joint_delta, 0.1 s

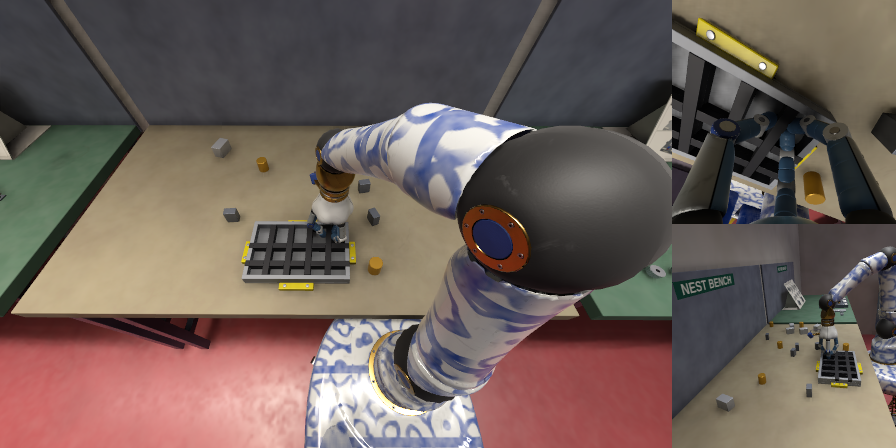R joints -30 2 -3 123 5 54 114, 351 165 887, -3 6 -100, -1 -100 -6, 10, tips 0 -17 146, 7 9 143, -7 9 143. Torso joints 403. Base. Head 0 55. Camera 12 151 1416, 57 0 -82, 0 -100 0

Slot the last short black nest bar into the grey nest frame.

R500501500499500500500523t500493500i516505504m484505504 E499500
